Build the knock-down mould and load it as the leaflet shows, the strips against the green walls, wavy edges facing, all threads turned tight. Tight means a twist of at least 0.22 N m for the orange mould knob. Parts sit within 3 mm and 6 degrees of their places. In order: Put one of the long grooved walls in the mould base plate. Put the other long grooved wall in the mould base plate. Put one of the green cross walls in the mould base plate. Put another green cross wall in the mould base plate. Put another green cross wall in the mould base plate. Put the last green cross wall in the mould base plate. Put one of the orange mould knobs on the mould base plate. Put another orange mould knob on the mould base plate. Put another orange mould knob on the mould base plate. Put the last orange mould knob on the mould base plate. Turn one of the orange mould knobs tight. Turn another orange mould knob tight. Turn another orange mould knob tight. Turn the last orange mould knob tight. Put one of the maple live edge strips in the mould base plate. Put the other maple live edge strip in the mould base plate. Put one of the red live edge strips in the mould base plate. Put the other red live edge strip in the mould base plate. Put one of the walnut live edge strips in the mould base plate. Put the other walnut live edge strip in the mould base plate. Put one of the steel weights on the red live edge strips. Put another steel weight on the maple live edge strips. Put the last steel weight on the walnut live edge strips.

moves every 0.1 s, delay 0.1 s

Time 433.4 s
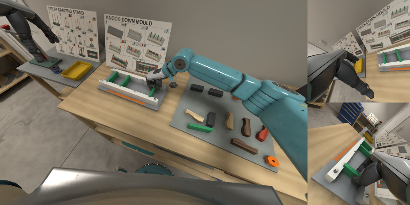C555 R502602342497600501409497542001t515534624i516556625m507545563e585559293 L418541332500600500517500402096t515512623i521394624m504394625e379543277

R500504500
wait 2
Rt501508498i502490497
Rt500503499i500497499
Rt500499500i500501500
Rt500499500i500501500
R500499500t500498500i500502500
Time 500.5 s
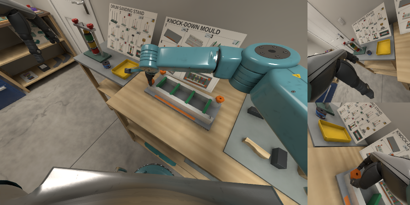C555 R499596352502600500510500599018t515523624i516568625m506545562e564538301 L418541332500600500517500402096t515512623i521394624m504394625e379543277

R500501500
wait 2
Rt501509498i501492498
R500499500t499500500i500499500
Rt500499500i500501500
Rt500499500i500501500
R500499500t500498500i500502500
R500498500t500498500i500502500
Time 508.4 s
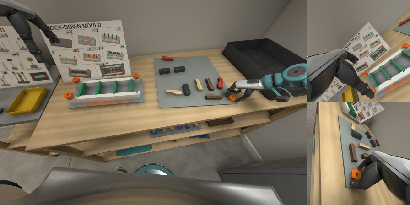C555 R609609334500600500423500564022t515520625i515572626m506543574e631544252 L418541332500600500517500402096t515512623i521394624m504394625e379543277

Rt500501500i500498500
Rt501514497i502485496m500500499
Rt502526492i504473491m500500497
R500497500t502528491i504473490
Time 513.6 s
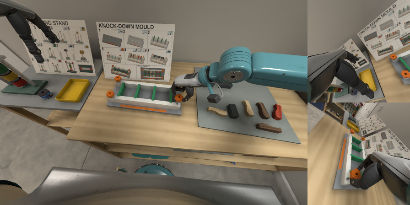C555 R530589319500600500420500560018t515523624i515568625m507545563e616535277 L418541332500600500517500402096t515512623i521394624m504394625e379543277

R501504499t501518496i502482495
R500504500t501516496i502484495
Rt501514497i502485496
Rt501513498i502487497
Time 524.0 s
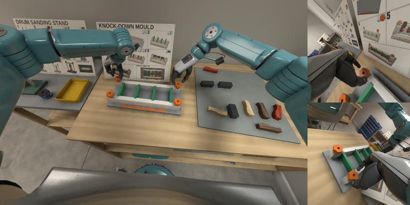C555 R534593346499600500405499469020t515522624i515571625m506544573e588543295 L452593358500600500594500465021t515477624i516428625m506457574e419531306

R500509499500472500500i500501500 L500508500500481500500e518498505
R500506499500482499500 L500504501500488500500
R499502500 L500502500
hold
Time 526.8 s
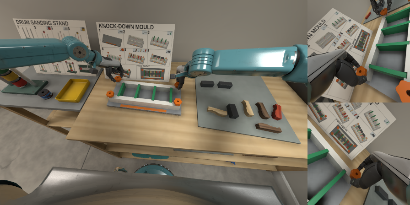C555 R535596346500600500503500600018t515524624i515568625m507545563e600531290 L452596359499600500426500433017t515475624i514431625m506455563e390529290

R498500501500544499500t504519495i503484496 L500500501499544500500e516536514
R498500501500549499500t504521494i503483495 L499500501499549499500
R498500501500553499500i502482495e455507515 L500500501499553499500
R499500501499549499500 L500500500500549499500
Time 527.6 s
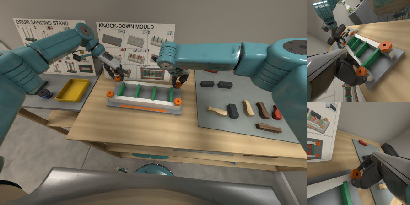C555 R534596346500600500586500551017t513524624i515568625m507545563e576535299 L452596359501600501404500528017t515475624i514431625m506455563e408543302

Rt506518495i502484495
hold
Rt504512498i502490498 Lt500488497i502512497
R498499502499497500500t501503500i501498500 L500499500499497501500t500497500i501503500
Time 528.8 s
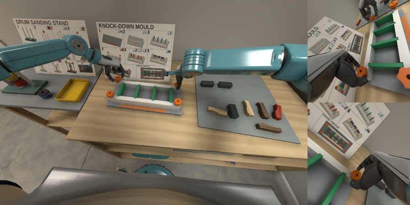C555 R534596347500600500510500599025t514519625i515573625m507545563e595532292 L452596359499600499421498439025t515480624i514425626m506455563e390537290

R500500500499463500500m500500506 L501499499500463499500m500502507e499486499
R501500501500462500500t501501500m500500506e517497489 L500500500500461500500m500501507
R501500500500462501500m500499505e511493492 L500500501500461500500i501501500m500500505
R501500500500463501500 L500499501501461500500m500500504
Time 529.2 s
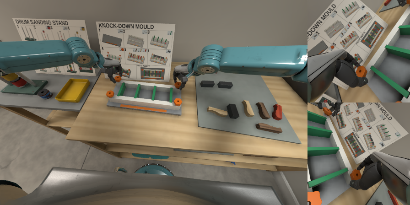C555 R534596346501600499456501590024t515519625i515573626m507544572e604530287 L452596358499600499464499407024t516480624i514426626m506457571e389531289

R500500501500464501500 L500499501501462500500
R500500502500464500500 L500500501501463500500m500500501
R500500501500462500500e495530504 L500501500500461500500
R499500500500458500500e489537506 L500500500500458500500
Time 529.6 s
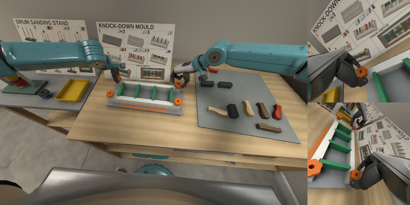C555 R534596347501600499417501555024t515520625i515574626m507543573e605532286 L452596359500600500519500402024t516480624i515426626m506457574e395532294

R500501500500455501500 L501500500500456501500
R500501500500450500500 L500501500500451501500e540502522
R500500500500447500500 L500501499500447500500
R499500500500448500500m500500501 L500500499500448500500
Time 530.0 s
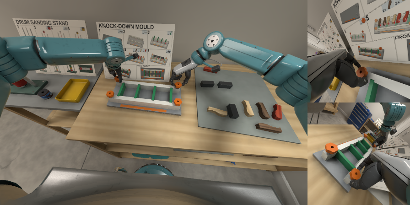C555 R534596347500600499400500490024t515520625i515574626m507543573e597544291 L452596359500600500576500436024t516480624i515426626m506457574e409532303

R499500500501451500500 L501501499499451500500e543500514
R499500499501466499500 L501501499499466501500e532491508
R500499499500485498500 L501498500500485501500
R501500500500496498500
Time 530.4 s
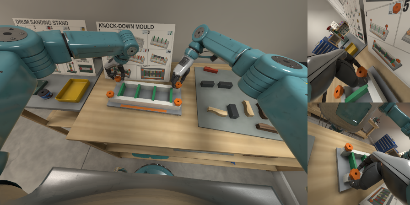C555 R534596346499600499422498438023t515520625i515574626m507543574e574544299 L452596358499600500599500489024t516480624i515426626m506457574e425533308

hold
hold
R501500500501501499500t500502500i501498500 Lt500499500i500502500
R501500499t500506500i501494500 L500501500501501499500t500495500i500506500
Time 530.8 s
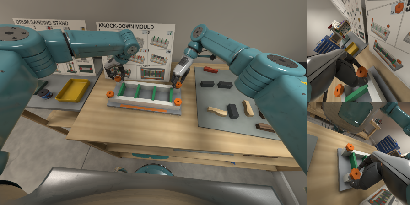C555 R534596346500600499423499436023t515520625i515574626m507543574e571543299 L452596358499600499599501490024t516480624i515426626m506457574e426532308

R501500499501502500500i500494500 L500501500501502499500
R501500500501505500500t500502500i500498500 L499500500500505500500t500495500i500505500
R501500500500523500500t501514496i502486496m500500498 L499500500500523500500t500494499i501508498
R501500500500542500500t503528491i504473491m500500497e556501484 L499500500500542500500t501480494i503521493m500500498
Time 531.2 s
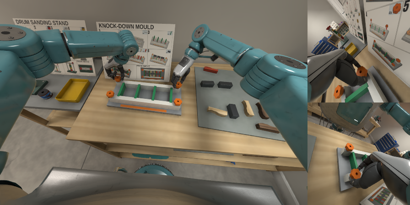C555 R534596346501600501418501442018t515523625i515570626m507543574e575544299 L452596358500600500598500482019t516477625i515430626m507457574e424532308

R501499500501553500500t503531489i504470488m500500497 L500500500500553500500t502468488i505531487m500500497
R500499500501555501500t504529490m500500497 L500500500500555500500t502470490i504528490m500500497e457490481
R500499500501551502500i505471489m500500497e541488479 L500499500500551500500i505527490m500500497
R500499500500545502500t504527491i505473491m500500497 L500499500500546500500t501473491i505526490m500500497
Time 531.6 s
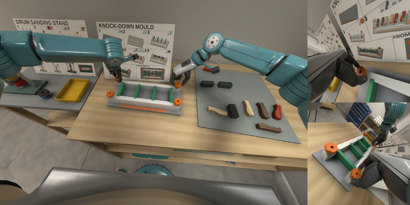C555 R534597346502600501401502513015t515525624i514568625m507543570e598543291 L452596359500600500560500420016t517476624i516432625m507457571e409529303

R500499500500542501500t503525492i504476492m500500497e518477489 L500500500500542499500t500477493i502523492m500500497
R500499499500539501500t503522493i504479493m500500497 L500500500500539499500t500479494i502521493m500500497
R499499499500537501500t503520494i503480494m500500497e503477497 L500500500500537500500t501480495i502520494m500500497e478499483
R499499499500536501500t503518495i503482495m500500497 L499500500500536500500t500482496i502518495m500500497
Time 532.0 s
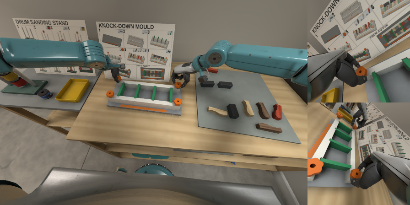C555 R535596346502600500425501567016t514525624i515569625m507543566e606535285 L452596359500600500504500400017t516476624i515432625m507457567e396528294

R499499499500536501500 L499500499500536499500t500483496m500500497e487495488
R499499500500536501500m500501498 L499500499499536499500t500484496i502517495m500499498
R499499500501536500500 L499500500499535500500t500486497i503516496
R499499500501535500500t504520495i502480494m500501499e483500511 L499500500500534500500t500488497i503515496m500499499
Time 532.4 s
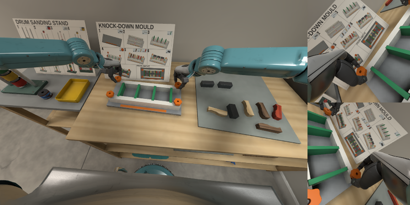C555 R534597346500600500468500595016t514525624i516569625m507544563e605531286 L452596359500600500453500412017t516475624i515431626m507456564e390527290

R499499500500535500500 L499500500500534500500i502514496m500499499
R499499500500535500500 L500500500500534500500e502523504
R499499500500539500500 L500500500500539500500t499486497i501516496e507534508
R499499500500545500500 L500500500499545499500t499482495i502519495e517536514
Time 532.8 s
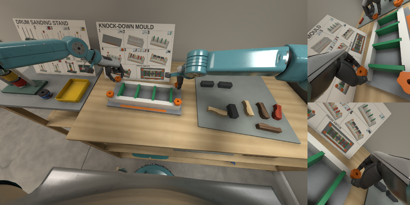C555 R534596346500600501519499598017t514525624i515568625m507545563e597531291 L452596359499600501416500445018t516476624i515432625m507455563e390532290

R499500501500550500500t504519495i503482495 L499500500499550499500t500480495i503520494
R499500501499554499500e453508515 L499500500499553500500t499482495
R499499500499546499500 L500500500500545500500t499484496i503519495
R499499500500525499500 L501500499499525500500t499485496i502518495
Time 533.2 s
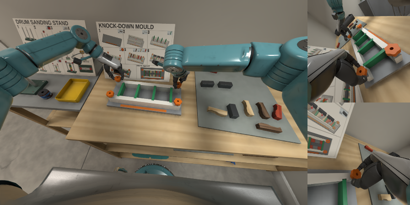C555 R534596346500600500579500562017t513524624i515568625m507545563e581534298 L452596359500600501401500514017t516475624i515431626m507455563e401542298

Rt506518495i503484495 Lt499486496i502517495
hold
L500499500500500500500
Rt506521494i502480494 Lt500482495i503518495
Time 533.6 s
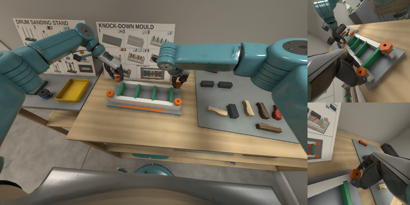C555 R534596346500600501586499551017t514525624i516568625m507545563e576535299 L452596358500600500404500527018t515476624i515432625m507455563e408543302

R499499501499499500500t503512498i501489498 L499499500500499500500t500490498i502510498
R499499501499497500500t500501500i500499500 L499499500500496500500t500499500i500501500
R499499501499487500500t500499500i501501500 L499499501500486501500t500501500i499499500
R499499501499470500500t500499500i501501500 L499500501500469501500t500502500i499499500
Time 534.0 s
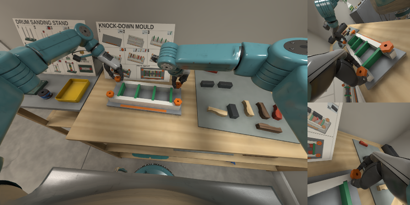C555 R534596346500600501584499555019t513523624i515570626m507545563e576535299 L452596358500600500403500522019t515477624i515430626m507455563e407543302

R500500500499457500500t501498500i501502500e535490490 L499500500500456500500t501502500i500499500e461494475
R501500499499453500500t500498500i500502500 L499500500500452500500t500503500i500499500
R501500499499453500500t500498500 L499500500500453500500t500503500i500498499e472482478
R500500500500457501500m500500502 L500501499500457499500t500502500
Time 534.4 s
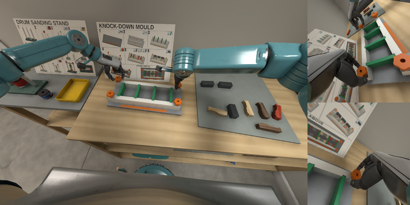C555 R534596347501600500538500593022t514521624i516572626m507545563e589532296 L452596359498600500407498462023t515479624i515428626m507455563e394541293

R500500500500461501500i500501500m500499506e529497485 L500500499501461499500
R500500499499463500500t501500500 L500500499501463499500m500501503e495484495
R501500500499463500500t501500500m499500506 L500500500500463499500m500501507
R501500500500462501500m499500506e516495489 L501500500500462499500m500502507
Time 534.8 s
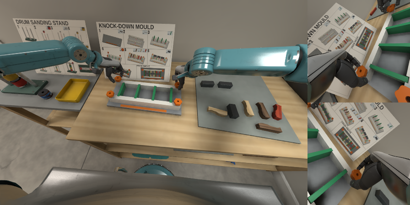C555 R534596346501600499481501598023t514520625i515573626m507544568e601531289 L452596359499600500443500418025t515481624i515426625m507456564e388533289

R501501500500462501500 L501500501500461500500m500500506
R501500501500463501500 L500499501501461500500m500500504
R500500502500464500500 L500499500501462500500m500500503e516499514
R500499502500464500500 L500499500500463500500m500500502
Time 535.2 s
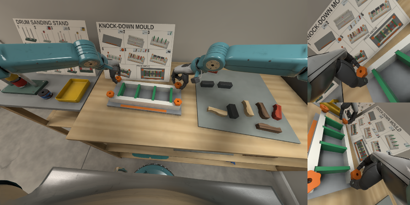C555 R534596346501600499432501574023t515520625i516574626m506543573e606530286 L452596359500600500495500400025t515481624i515426625m507457572e391532291

R500500501500461500500e495532504 L500500500500461500500m500500502
R500500500500458500500m500500501 L500501500500458500500
R501502499500455500500 L500501500500455500500e536502522
R499500500500449500500 L500500500499450500500
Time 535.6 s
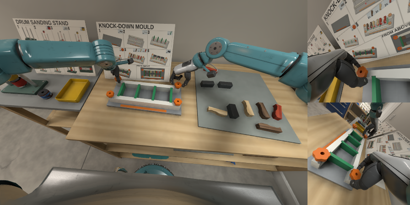C555 R534596346501600499403501524023t515520625i516574626m506543574e603540288 L452596359500600501551500414024t515481624i515426625m507457574e401532298

R499500500500446500500 L500500500499446500500
R499500500500447500500 L501501499499447500500e544506517
R500501500500453500500 L501502498499453501500e542495513
R499499499500471499500 L501500499500471501500
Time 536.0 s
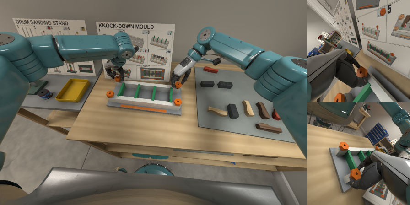C555 R534596346499600500413499451023t515520625i516574626m506543574e584544296 L452596358501600500596499473025t515481624i515426625m507457574e418535306

R500499499500489498500 L500499500
R501500500
L500500500500500500500
hold
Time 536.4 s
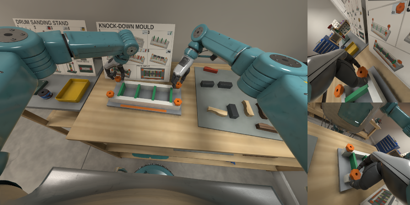C555 R534596346500600499422499437023t515520625i516574626m506543574e573543299 L452596358500600500599500489025t515481624i515426625m507457574e425533308

Rt500503500i499497500 Lt500497500i501502500
R500500500501500500500t500506500i499495500 Lt500495500i501504500
Ri500494500 L501501500t500495500
Ri501496499 L501501500500501500500t500501500i500503500
R500501500500504500500t502516496i503484496m500500498 L500500500500505500500t500501500i500500501
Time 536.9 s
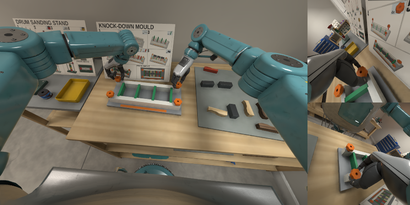C555 R534596346500600500422500437019t515523625i515571626m506543574e574543299 L452596358500600500599500489020t515478625i515429625m507457574e425533308

R500501500500522500500t503529490i504472490m500500497 L499500500500522500500t501485496i501513497m500500499
R501500500500540500500t503531489i504471489m500500497 L500500500500540500500t503469490i504527490m500500497e470489491
R501500500500551500500t503531489i503471489m500500497 L500500500500551500500t504459483i506536483
R500500500500555501500t505529490m500500497e555495475 L500499500499554499500t504461484m500500497
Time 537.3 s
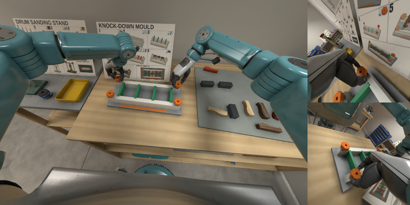C555 R534596346501600500407501463015t514525624i517569625m506543572e586544296 L452597358500600500592500460017t516476624i516432625m507457573e418531306

R500499500501551501500t506527491i504473491m500500497 L500499500500550499500i505535484m500500497
R500500500501545501500t504524493i504477493m500500497e530480484 L500499500500545500500t503464486i506533486m500500497e465496479
R500500500500542501500t503520494i503481494m500500497 L500499500500542500500t502468488i505529488m500500497
R500500499500539502500t503518495i502484495m500500497 L500500500500540499500t501472491i504526491m500500497
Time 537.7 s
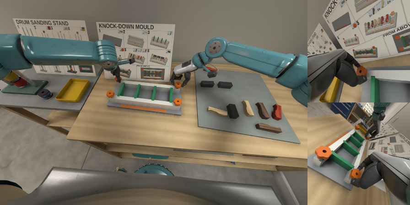C555 R534597347502600500406502534016t515525624i516568625m506543568e604540287 L452597359500600500541500409016t516475624i515432625m507457569e402529299

R499500499500537501500t503516496i502486496m500500497e504477497 L499500500500537499500t500477493i504522493m500500497e477499482
R499500499499537501500t503515496 L500500500500536499500t500481495i503518495m500500497
R499500499499537501500t504519495i502482495m500501498 L500500500500536499500t500484496i503516496m500500497e488495489
R499500500500537500500t504522494i502479494 L500500500499536500500t500484496i502515496m500499498
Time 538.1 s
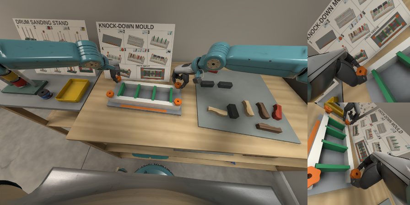C555 R534597346501600500438501579016t514525624i515569625m506543564e606531285 L452597358500600500486500401016t516475624i515431625m507457565e392528292

R499500500500536500500t505524493i503477493m500501499 L500500500500536500500t501482495i503518495
R499500500500536500500e483500511 L499500500500535500500t501479494i503521494m500499499
R499500500500535500500t505523493i504478493 L499500501500535500500t502478493i504522493
R499500500500535500500t505522494i504479494 L500500501500535500500t501477493i503523492e503523505
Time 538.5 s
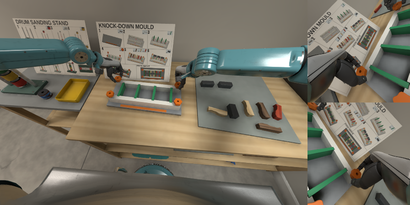C555 R534597346500600500486500599017t514525624i515568625m506545563e602531289 L452597358500600500439499421017t515475624i515431625m507456563e390528289

R499500500500539500500 L500500500500538500500t502476492i503523492e507533508
R499500501500544499500 L500500500500544499500t502475492i503524492e516535513
R499500501499548499500 L500500500500548499500
R499500501499552500500e455508515 L500500500500553500500
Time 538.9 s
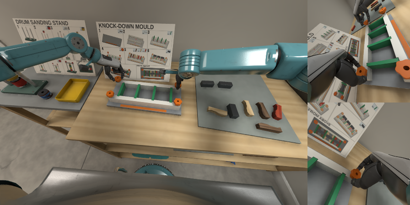C555 R535596346500600501541500591017t514524624i516568625m506545563e590532295 L452597359500600500406500466017t516475624i516431625m507455563e393540293

R499500500500547500500t506521494i502482494 L501500499500547500500
R499500500500528499500 L501499499500527500500
Ri501483495
Rt507522494i501481495 L501499499500502501500
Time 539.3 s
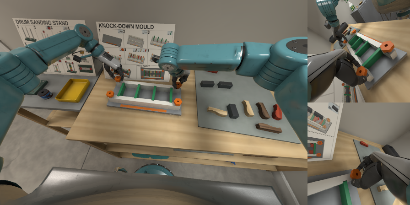C555 R535597346500600501585500552017t513524624i516568625m506545563e577535299 L452597359501600500403501525017t515475624i517431625m507455563e408543302

Ri502481494 Lt502476492i502523492
hold
R499500500499500500500t504513497i502488497 L501499499500499501500t501486496i501514496
R499500501498497500500t500502500i500498500 L501499500500496501500t500497500i501502500
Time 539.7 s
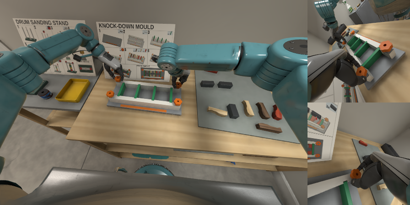C555 R535597346500600501586499551017t514524624i515568625m506545563e576535299 L452597359501600500404501527017t514475624i515432625m507455563e409543302

R499500501498489500500t500499500i500501500 L500499500500487501500t501500500i502499500
R499500501499472500500t500499500i500501500 L500499500501470501500t501500500i501498500
R499500500499458500500t500499500i500502500e535491490 L499500500501457501500t501500500i500498500
R500500499499453500500t500498500i500502500 L499500499500453500500t501502500i500498500
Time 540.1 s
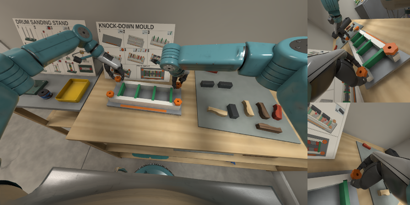C555 R534597346500600500574500567020t514522625i514571626m506545563e580534298 L452596359499600500400499505020t513478624i517430625m507455563e402543298

R501500499500453501500t500496500i500503500e539493484 L499500500500453500500i500498500e471486478
R501500500500456501500t500497500m500500501 L500500500501455500500i500498500
R501500500500459501500t501499500m500499505 L500500499501459499500
R500499500500460501500m500500506 L500500499501461499500t501502500m500501502
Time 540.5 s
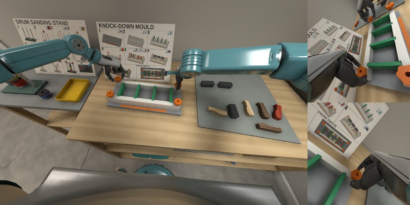C555 R534597346500600500516500599025t514519625i514573626m506545563e596531292 L452596359498600499419498442023t514479624i517427625m507455563e390538290

R500500500499460500500i501500500m500500506e521497487 L500500500500460499500i499500500m500501506
R500500500499459500500m500500506e514491490 L501500500501458500500t500501500m500501507
R501500501500460501500m500499504 L500500501501458500500m500500506
R501499502500462501500m500499503 L500499501501461500500
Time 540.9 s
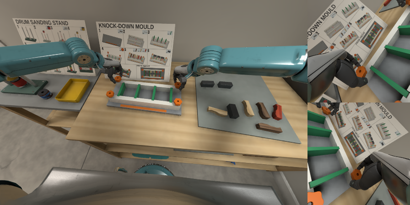C555 R534597346501600499458502591025t514519625i515574626m506544571e604530287 L452597358499600499464499407024t515481624i516426625m507457568e389535289

R501500502500464501500m500500502 L500500501501463500500m499500503
R500499502500463501500e499522502 L500500500500462500500
R500500501500460500500e493534505 L500500500500460500500m500500502
R500501500500457500500 L500500500500458500500m500500502
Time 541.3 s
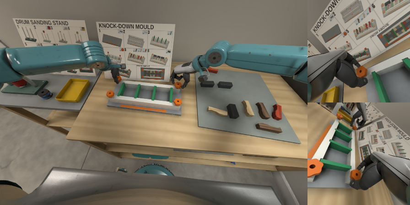C555 R534596346500600499417501555024t515519625i515574626m506543574e606534286 L452596358500600500520500402024t515481624i516426625m506457572e396537295

R500501499500453500500 L500500500500453500500
R499500500500448500500 L500501500500448500500e543506522
R499500500500446501500 L501501499500446501500e546502520
R499501500500448500500 L501501499499448501500e546493517
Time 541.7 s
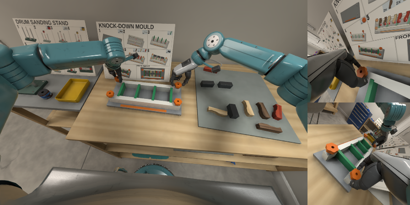C555 R534596346500600499400500491024t515519625i515574626m506544574e594544292 L452596358500600501577500436024t515481624i516426625m506457574e410539303

R500500499500458499500 L501500499499458500500e538488512
R500499499500477499500 L500499500500477500500
R500499500501492499500
hold
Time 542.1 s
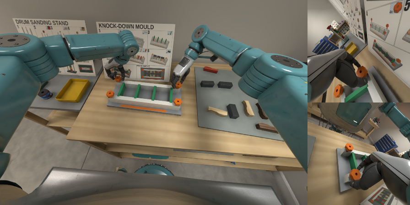C555 R534596346499600498422498438024t515519625i515574626m506544574e573543299 L452596358500600500599500489024t515481624i516426625m506457574e424536308

hold
L500500500500500500500
Rt501502500i500498500 Lt500498500i499501500
R501501500500500499500t501506500i500495500 Lt500495500i499504500
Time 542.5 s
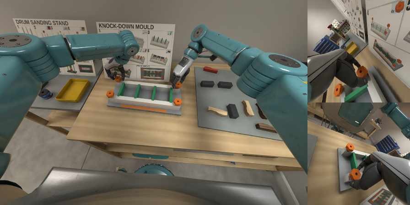C555 R534596346499600499423499437024t515519625i515574626m506544574e573543299 L452597358500600500599500490024t515481624i516426625m506457574e424536308

R501501499500501499500i500495500 L499500501500501500500e500494500
Rt500505500i500495500 Lt500495500i500505500e500491500
R501500500501502499500t501511497i501489497m500500499 L500499500500503500500t501496499i501504499
R500500500501518499500t503526492i503475492m500500497 L500500500500518500500t502482495i502517495m500500498
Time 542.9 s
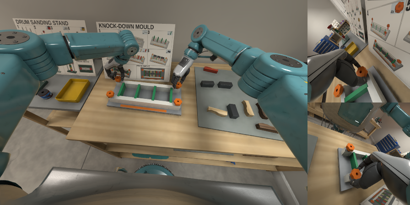C555 R534597346500600499422500437019t515523625i515570626m506544574e573543299 L452596358500600500599500489020t514478625i515429625m506457574e425534308

R500500500500537500500t504533488i505468487 L499500500500537500500t503470490i504529490m500500497e473489492
R501499500500550501500t504531489i505471489m500500497 L499499500500549500500t503466487i505532487m500500497
R501499500501555501500i505471489m500500497e557496476 L499499500500554500500t503463485i506534485m500500497
R500499499501552501500t504529490i502471489m500500497 L500499500500552500500t503464486i506533486m500500497
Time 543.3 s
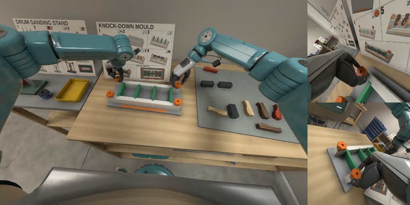C555 R534597346502600500403502478016t514525624i517569625m506544571e590544294 L452597358500600500585500447016t516476624i515432625m506457571e415530305

R500499499501547501500t508530490i499470488m500500497e532481483 L500499500500547500500t503466487i503531487m500500497
R500499501501543501500t507528491i505473491m500500497 L500500501499543499500t502470489i503529489m500500497
R500499500500539501500t505524493i504477493m500500497 L500499500500540499500t502473491i502526491m500500497
R500499499500537501500t503521494i503481494m500500497e505477496 L500499500500538499500t502478493i501521493m500500497
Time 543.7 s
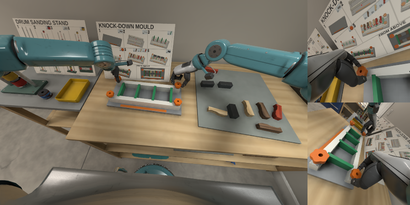C555 R534597346502600500411502546016t515525624i515568625m506544567e605537286 L452596358499600500530500405016t515475624i517432625m506457568e399529297

R500500499500537501500t503517496i502484496m500500497 L500500500500537500500t501480494i503519494m500500497
R499500499500537501500t503516496i502485496m500501498 L500500500499537500500t501482495i503517495m500499498
R499499499500538500500e491495506 L500500499499538499500t500483495m500499498e489498490
R500499500501539500500i502483496 L500500500499538499500t500483495i503519494m500499499
